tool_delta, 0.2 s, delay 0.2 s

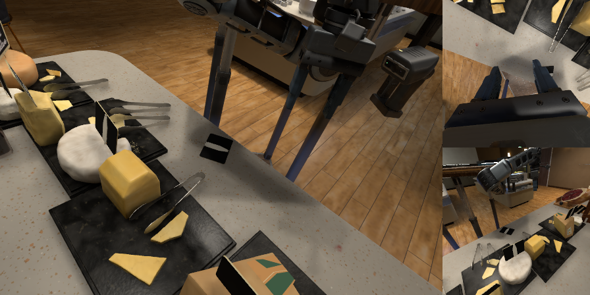R 202 220 386, -2 99 -10, -99 0 17, 60. Camera 1435, 12 67 74, 98 -17 0

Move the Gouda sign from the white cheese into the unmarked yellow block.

R488596518480495571500
